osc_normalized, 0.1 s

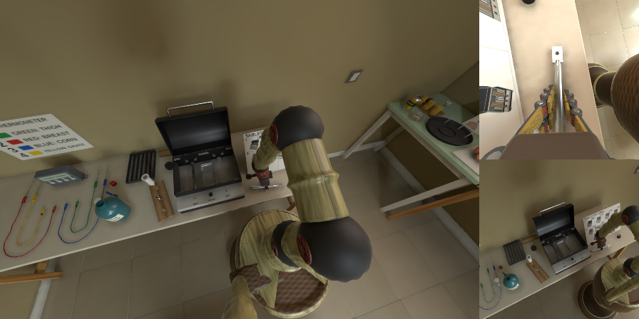R 361 -111 28, -6 -24 -97, -98 21 1, 17. Base. Camera 42 169 953, 51 -17 -85, -31 -95 0

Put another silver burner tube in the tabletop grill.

[0.000, 0.000, 0.049, 0.000, 0.000, 0.000, 1.00, 0.000, 0.000, 0.000]
